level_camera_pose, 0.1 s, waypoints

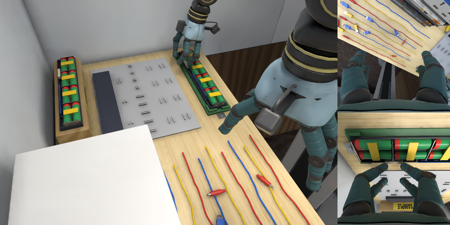R 47 509 734, -27 96 -9, 30 0 -95, 25, tips 18 -19 131, 19 22 131, -19 22 131, -19 -22 131. L 146 293 218, 0 100 0, -73 0 68, 112, tips 19 66 131, 19 -66 131, -19 -66 131, -19 66 131. Base. Camera 561, 0 73 69, 100 0 0
R512627434473596491530500405025t500500500i500500500m500500500r500500500 L536573304500600500427500568112t500500500i500500500m500500500r500500500 B500500500

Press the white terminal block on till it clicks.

R512627433474596492530500405014t500506500i500494500m500495500r500505500 B501500500
